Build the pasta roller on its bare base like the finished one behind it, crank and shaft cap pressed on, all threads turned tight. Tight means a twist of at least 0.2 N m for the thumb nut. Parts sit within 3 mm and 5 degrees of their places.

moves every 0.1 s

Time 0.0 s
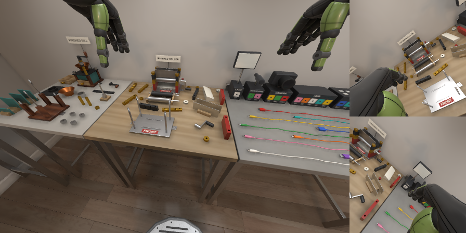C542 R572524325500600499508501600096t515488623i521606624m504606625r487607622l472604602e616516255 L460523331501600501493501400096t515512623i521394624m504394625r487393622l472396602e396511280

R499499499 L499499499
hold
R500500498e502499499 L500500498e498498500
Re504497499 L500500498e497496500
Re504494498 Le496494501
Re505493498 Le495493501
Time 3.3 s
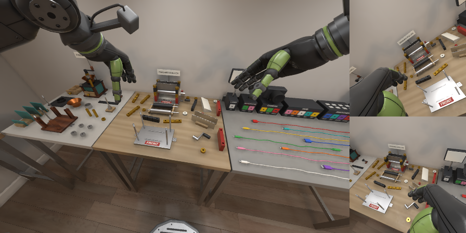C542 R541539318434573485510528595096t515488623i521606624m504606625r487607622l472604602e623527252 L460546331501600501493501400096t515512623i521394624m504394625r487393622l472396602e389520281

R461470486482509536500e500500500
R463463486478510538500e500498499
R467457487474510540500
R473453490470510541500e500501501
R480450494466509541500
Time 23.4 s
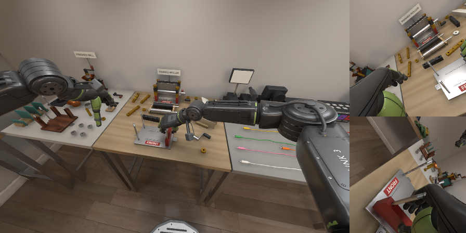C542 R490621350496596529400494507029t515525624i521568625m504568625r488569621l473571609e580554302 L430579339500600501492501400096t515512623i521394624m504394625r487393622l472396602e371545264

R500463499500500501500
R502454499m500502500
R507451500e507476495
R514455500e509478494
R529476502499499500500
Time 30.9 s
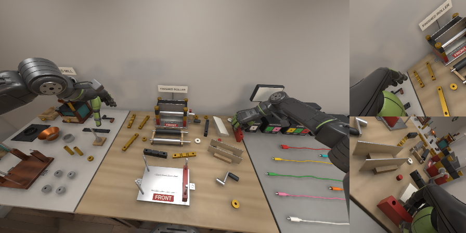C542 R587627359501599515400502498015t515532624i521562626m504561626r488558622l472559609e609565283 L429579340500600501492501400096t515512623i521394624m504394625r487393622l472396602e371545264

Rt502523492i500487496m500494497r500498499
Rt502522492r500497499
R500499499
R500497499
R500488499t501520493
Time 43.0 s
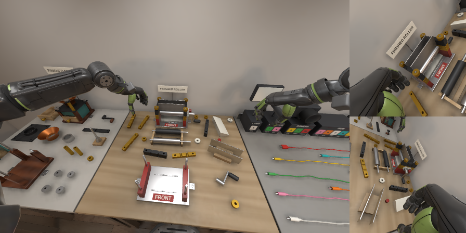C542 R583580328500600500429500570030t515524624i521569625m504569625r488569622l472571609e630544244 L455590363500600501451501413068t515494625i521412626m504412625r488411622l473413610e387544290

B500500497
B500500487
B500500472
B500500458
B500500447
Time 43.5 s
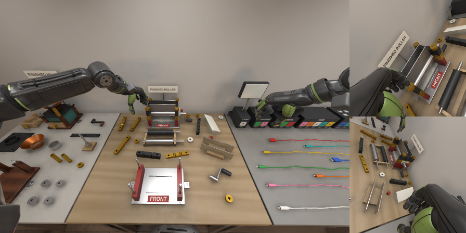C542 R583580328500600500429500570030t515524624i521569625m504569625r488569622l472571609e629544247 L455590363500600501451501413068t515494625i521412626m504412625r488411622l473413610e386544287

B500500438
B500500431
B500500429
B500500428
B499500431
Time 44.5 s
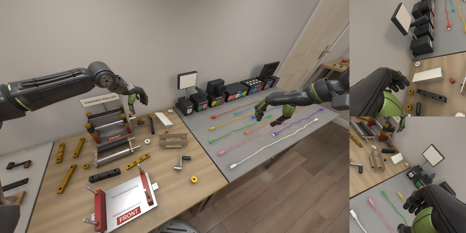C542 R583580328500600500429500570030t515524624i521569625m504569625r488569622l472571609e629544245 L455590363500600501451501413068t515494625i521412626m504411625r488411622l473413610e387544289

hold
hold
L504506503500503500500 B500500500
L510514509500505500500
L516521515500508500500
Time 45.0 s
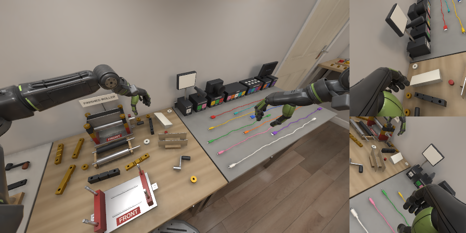C542 R583580328500600500429500570030t515524624i521569625m504569625r488569622l472571609e630544244 L458594366500600500446500416068t515494625i521412626m504411625r488411622l473413610e389545292

L520526518500510500500
L523530520501512500500
L523531521501512500500
L523531521501512499500
L522531521501512499500
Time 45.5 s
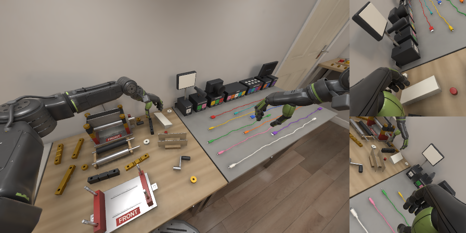C542 R583580328500600500429500570030t515524624i521569625m504569625r488569622l472571609e630544244 L471611378500600501429501430068t515494625i521412626m504411625r488411622l473413610e403555303

L521529519501511500500e533520516
L519526517501510500500e535518516
L514519514501508500500
L509513508501505500500
L504505503
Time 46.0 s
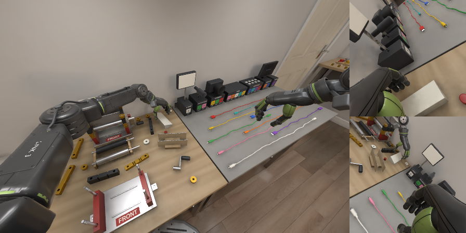C542 R583580328500600500429500570030t515524624i521569625m504569625r488569622l472571609e629544244 L479623386500600501419501441068t515494625i521412626m504411625r488411622l473413610e418564310

hold
L498499499500500500500
hold
hold
L499507499
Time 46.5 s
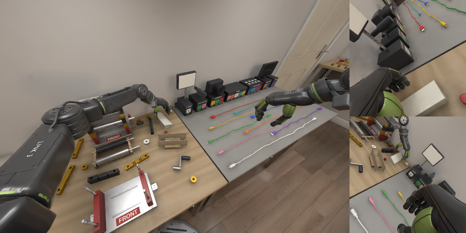C542 R583580328500600500429500570030t515524624i521569625m504569625r488569622l472571609e629544244 L479623386500600501419501441068t515494625i521412626m504411625r488411622l473413610e419565310

L499514498
L498517498
L499515499t500495500i500503500m500505500r500505500l500501499
L499513499
L499510499i500503500m500505500r500505500l499500499
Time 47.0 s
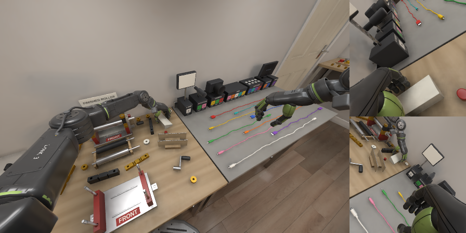C542 R583580328500600500429500570030t515524624i521569625m504569625r488569622l472571609e629544244 L479632386500600501419500441061t515490625i521414626m504416625r488415622l474417611e420569310

Lt500496500i500504500m500505500r500505500l499498499
L499500498t500496500m500505500r500505500l499497498
Lt499496500i500504500m500505500r500505500l499497498
L499499499t499496500i500504500m500501500r500505500l499492498
Lt500501500i500504500m500499500r500505500
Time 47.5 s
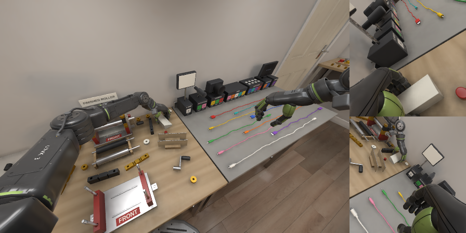C542 R583580328500600500429500570030t515524624i521569625m504569625r488569622l472571609e629544244 L479633386500600501419500441053t515488625i521420626m504420625r488421622l473414610e421570310

Li500505500r500499500
Lt500499500i500501500m500501500r500501500
Lt500492499i500502499m500502499
L499497499t500486498i500505499m500504499
L499489499500501500500t500484498i500507499m500504499r500502500
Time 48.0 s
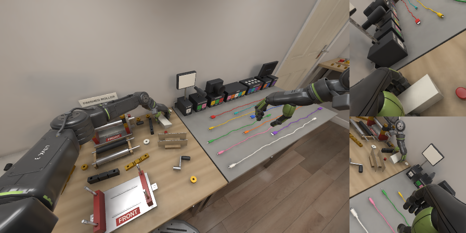C542 R583580328500600500429500570030t515524624i521569625m504569625r488569622l472571609e629544244 L479633386500600501419500441051t516486624i521421625m504420625r487421622l472410609e421570310

L499478499501503500500r500503499
L499466499501508499500i500509499m500505500
L499460497500513500500e503484502
L498462489500516500500e499484502
L497469480499518500500e493486499
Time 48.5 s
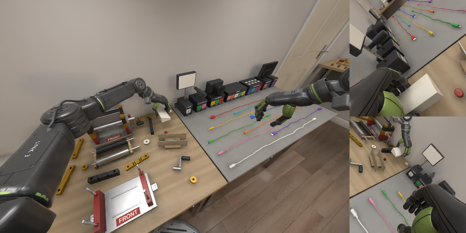C542 R583580328500600500429500570030t515524624i521569625m504569625r488569622l472571609e629544244 L478615383500600501408501460051t516486624i521421625m504421625r487422621l472410609e419564310

L494481467499518500500
L493491457500518500500
L492497451500518500500
L493498449499518500500
L493498449499518500500e475500486
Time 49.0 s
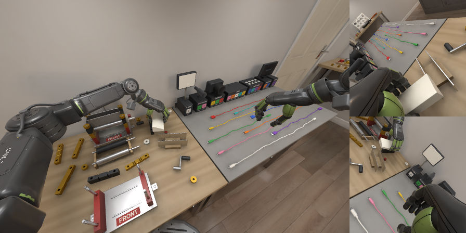C542 R583580328500600500429500570030t515524624i521569625m504569625r488569622l472571609e630544244 L476611359500600502400500494051t516486624i521421625m504421626r487422621l472410609e405562304

L493499450499518500500e478501486
L494499452499517500500e481501487
L494499456499516499500e484501488
L495500465499512500500e488501491
L497499477499508500500
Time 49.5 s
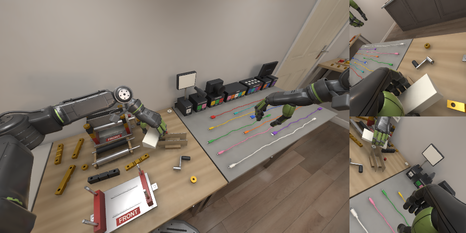C542 R583580328500600500429500570030t515524624i521569625m504569625r488569622l472571609e630544244 L473611337500600502402500522051t516486624i521421625m504421626r487422621l472410609e394562297

L498499488499504500500
hold
hold
hold
L499499498 B499501500
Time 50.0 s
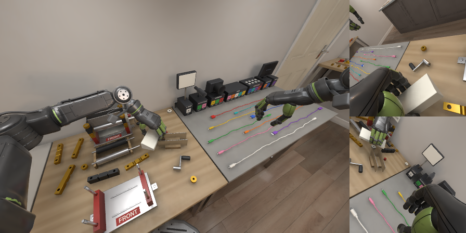C542 R583579328500600500429500570030t515524624i521569625m504569625r488569622l472571609e630544244 L473611336501600501403500524051t516486624i521421625m504421626r487422621l472410609e393562296

B495509501
B489521502
B483531503
B482532503
B487523502
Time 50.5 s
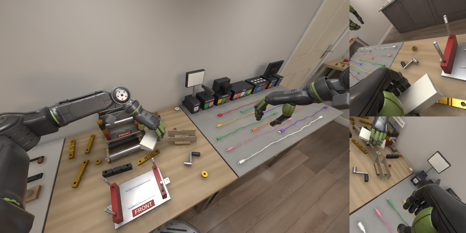C542 R583578328501600501428500570030t515524624i521569625m504569625r488569622l472571609e632544245 L472611335501600501403501524051t516486624i521421625m504421626r487422621l472410609e395562296

hold
hold
hold
hold
hold
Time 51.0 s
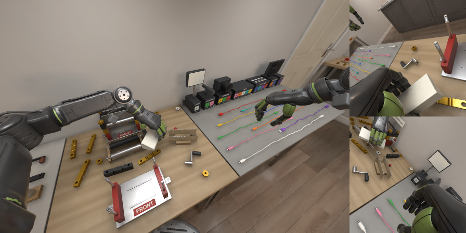C542 R583580328499600500429500570030t515524624i521569625m504569625r488569622l472571609e628544243 L472611335500600500403500524051t516486624i521421625m504421626r487422621l472410609e391562295

L493498496
hold
hold
hold
hold
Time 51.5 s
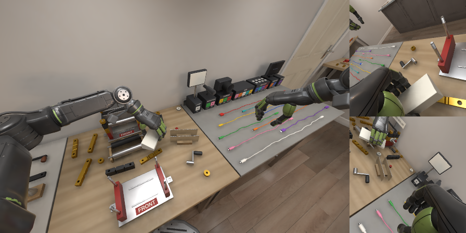C542 R583579328500600500429500570030t515524624i521569625m504569625r488569622l472571609e630544244 L473611336501600501403500524051t516486624i521421625m504421626r487422621l472410609e393562296

L499489492500503500500
L497477484500507500500m500505498r500501500
L495466477500511500500
L495460472500513500500
L496457471500514500500
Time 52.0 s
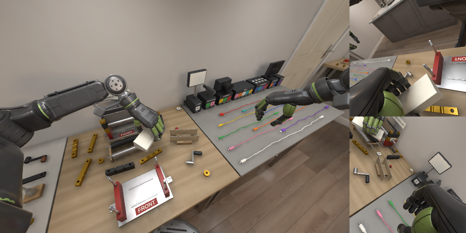C542 R583579328500600500429500570030t515524624i521569625m504569625r488569622l472571609e630544244 L471596325501600501409500540050t516487624i521421625m504421625r487422621l472410609e391558295

L496455470500515500500e498481498
L496455470500516500500e501479500
L496455470500516500500e503480501
L496456469499515500500
L495454469499515500500
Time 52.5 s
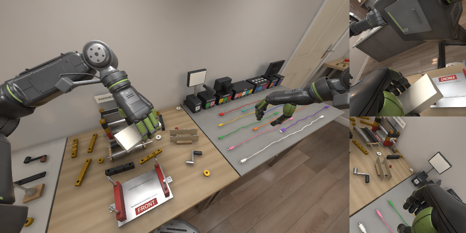C542 R583579328500600500429500570030t515524624i521569625m504569625r488569622l472571609e630544244 L469571308501600501424500565050t516487624i521421625m504421625r487422621l472410609e391547294

L495455470499515501500
L496455470500515501500
L496456468500515500500e509477502
L496462467499516500500
L495484468499515500500
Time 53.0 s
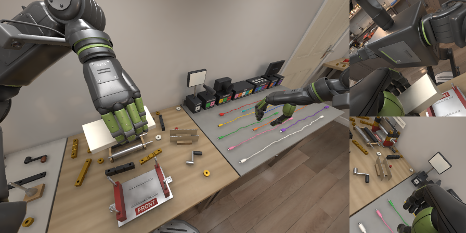C542 R583579328500600500429500570030t515524624i521569625m504569625r488569622l472571609e629544245 L467550291500600501447499585050t516487624i521421625m504421625r487422621l472410609e395537295

L495510472500514500500
L496533483500509500500
L498547493e490522497
L498552498499500500500e489523495
L499551498e491525496
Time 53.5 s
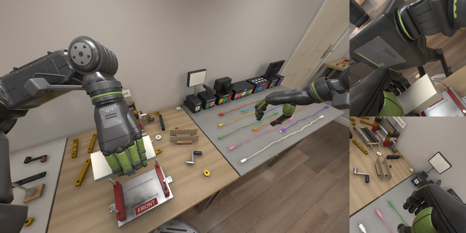C542 R583579328500600500429500570030t515524624i521569625m504569625r488569622l472571609e630544244 L466572286500600501456499590050t516487624i521421625m504421625r487422621l472410609e391546294

L499551498e493525496
L499552498e492525495
L499551499e495525495
L499551499e495524495
L499549499e496524495
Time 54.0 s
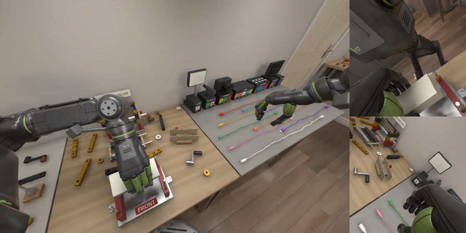C542 R583579328500600500429500570030t515524624i521569625m504569625r488569622l472571609e630544245 L466601286500600500456500590050t516487624i521421625m504421625r487422621l472410609e388559292

L499544499e499521496
L499535499e499515497
L499523499
L500510499
hold
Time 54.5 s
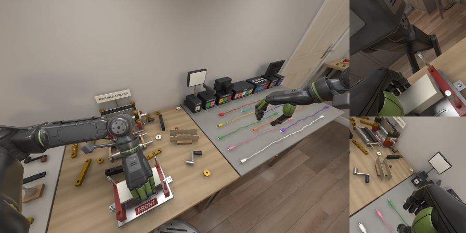C542 R583579328500600500429500570030t515524624i521569625m504569625r488569622l472571609e630544245 L466615286500600501456499590050t516487624i521421625m504421625r487422621l472410609e388567290

L499499499
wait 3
L499499499501501499500
L499500499502502497500
L498501498502502496500
L498502498501501497500
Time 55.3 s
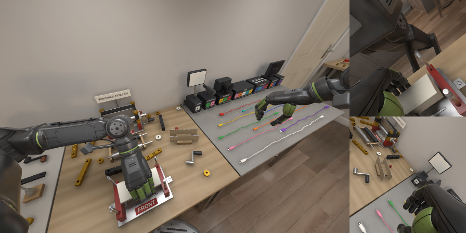C542 R583579328500600500429500570030t515524624i521569625m504569625r488569622l472571609e629544245 L466616286503600503458499591050t516487624i521421625m504421625r487422621l472410609e386567289

L499502499501501498500
L499503499
L499503499
L500503499
L500504499
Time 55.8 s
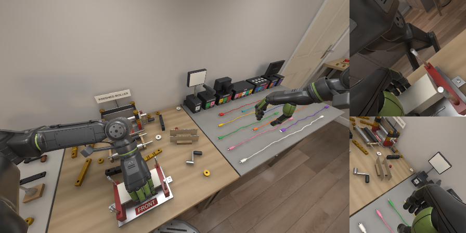C542 R583579328500600500429500570030t515524624i521569625m504569625r488569622l472571609e630544245 L466618286505600503459499591050t516487624i521421625m504421625r487422621l472410609e386568288

L499504499
L499502499
hold
hold
L499504499
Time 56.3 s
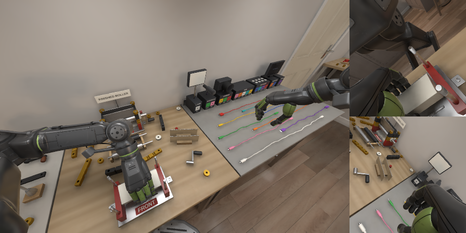C542 R583579328500600500429500570030t515524624i521569625m504569625r488569622l472571609e630544245 L466619286505600503459499591050t516487624i521421625m504421625r487422621l472410609e386569288

L499509499
L499510499
L500509499
L500510499
L499510499
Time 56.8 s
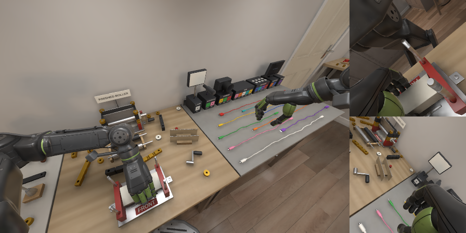C542 R583579328500600500429500570030t515524624i521569625m504569625r488569622l472571609e630544245 L466625286505600503459499591050t516487624i521421625m504421625r487422621l472410609e386572288

L499508499
L499507499
L499506499
L500505499t499489499i499506500m501504499
L500503499t500496500i500502500m500501500r500501500
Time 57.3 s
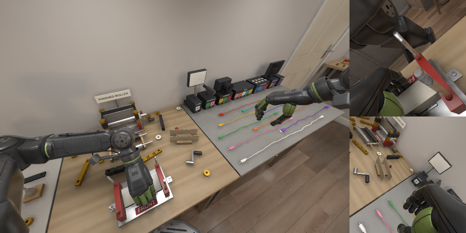C542 R583579328500600500429500570030t515524624i521569625m504569625r488569622l472571609e630544245 L466630286505600503459499591051t515487624i521421625m504421625r487422621l472410609e387574287

Lt500501500i500499500m500499500r500499500l500499500
Lt500503500i500496500m500496501r500496500l500497499
Lt500504500i500494500m500494501r500494500l500495498
Lt500506500i500491500m500490501r500492500
Lt500504500i500495500r500494500l500499500
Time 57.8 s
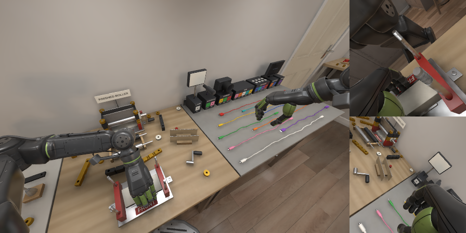C542 R583579328500600500429500570030t515524624i521569625m504569625r488569622l472571609e630544245 L466630286505600503459499591062t515492624i521415626m504416625r487416621l473406608e387574287

Lm500497500l500503501
Ll500504502
hold
hold
L499488499
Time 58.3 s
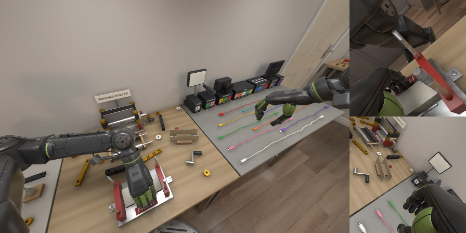C542 R583579328500600500429500570030t515524624i521569625m504569625r488569622l472571609e630544245 L466630286505600503459499591067t515494624i521413625m504412625r487413621l473412609e387574287

L499475500t500494500i500505500m500506500r500506500l500503500e498487502
L496463501500497500500t500488500i500512500m500512500r500512500l500509500e494481499
L492456503500493500500t500488500m500512500r500512500e491478494
L486454506499488500500t500489500i500512500m500512500r500511500
L480454509499484500500t500492500i500505500m500505500r500505500l499506499
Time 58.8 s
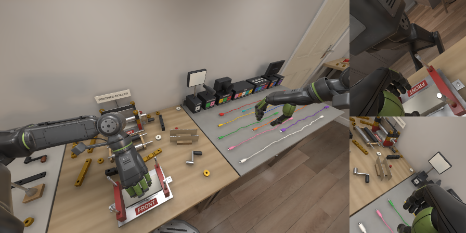C542 R583579328500600500429500570030t515524624i521569625m504569625r488569622l472571609e629544244 L463610287505600504450499586042t515482624i521425626m504425626r487426621l473421610e382564284

L477457511499482500500t500498500i500505500m500504500r500503500l499502499
L475462512499482500500t500497500l500503500
L472471514499482501500t500498499i500504499m500503499l500502500
L468480516499482501500t500498500i500501500m500501500
L464492518499482500500
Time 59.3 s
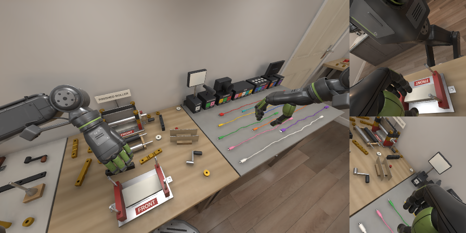C542 R583579328500600500429500570030t515524624i521569625m504569625r488569622l472571609e630544245 L448592295503600504424500564031t515476624i521431625m504430625r487429621l472426609e372557269

L460503520500482500500
L458511521500483501500
L458516522499484501500
L458518522499484501500
R500499499 L458518521500484501500
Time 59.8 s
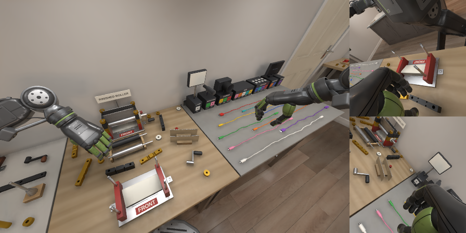C542 R583579328500600500429500570030t515524624i521569625m504569625r488569622l472571609e630544245 L426598307502600502407501536032t515477624i521430626m504430626r487429621l472427609e367557254

L458518521500484501500
L457518521500484501500
L458518521500484501500
L458518521500484501500
L459517521500484500500
